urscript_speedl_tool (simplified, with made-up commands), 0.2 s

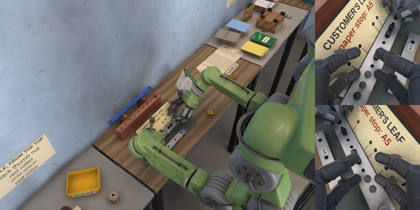R 29 1013 845, -64 71 -30, -42 0 91, 21, tips 18 -18 147, 18 19 146, -18 18 147, -18 -18 147. L -55 1012 744, 16 71 69, 97 1 -23, 20, tips 18 18 147, 18 -18 147, -18 -18 146, -18 18 146. Base. Camera 1078, -4 74 67, 100 5 0

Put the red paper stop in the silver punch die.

right: speedl(in_tool([0.074, 0.035, -0.069, -0.03, 0.00, 0.04]), a=5)
right: rq_move(213)
right: set_thumb([0.000, 0.000, 0.000])
right: set_index([0.000, 0.000, 0.000])
right: set_middle([0.000, 0.000, 0.000])
right: set_ring([0.000, 0.000, 0.000])
left: speedl(in_tool([0.085, -0.045, -0.084, 0.01, 0.06, 0.07]), a=5)
left: rq_move(215)
left: set_thumb([0.000, 0.000, 0.000])
left: set_index([0.000, 0.000, 0.000])
left: set_middle([0.000, 0.000, 0.000])
left: set_ring([0.000, 0.000, 0.000])
set_base([0.000, 0.000, 0.00])
